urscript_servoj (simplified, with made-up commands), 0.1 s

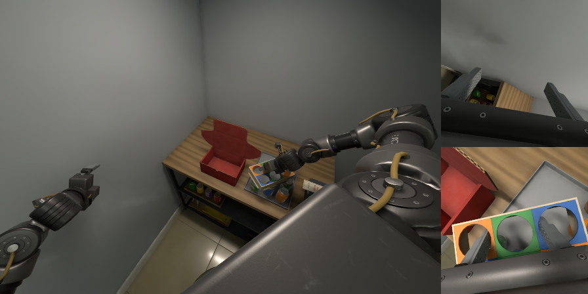R joints 65 80 -114 113 -13 -35 -71, 416 -515 145, 51 -9 -86, -17 -99 0, 78. L joints 29 29 -29 109 -32 -61 -49, 647 213 292, 82 -14 -55, 43 -46 77, 110. Torso joints 917. Base. Head -31 46. Camera 119 -42 814, 60 -36 -72, -51 -86 0
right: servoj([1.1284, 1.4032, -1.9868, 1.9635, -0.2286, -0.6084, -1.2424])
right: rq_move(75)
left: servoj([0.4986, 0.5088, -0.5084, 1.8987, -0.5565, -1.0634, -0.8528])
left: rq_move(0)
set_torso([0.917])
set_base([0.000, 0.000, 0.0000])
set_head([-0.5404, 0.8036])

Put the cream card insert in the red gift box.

right: servoj([1.1816, 1.3362, -2.0283, 2.0137, -0.3264, -0.7748, -0.9925])
right: rq_move(86)
set_base([0.000, 0.000, -0.0002])
set_head([-0.5380, 0.8043])
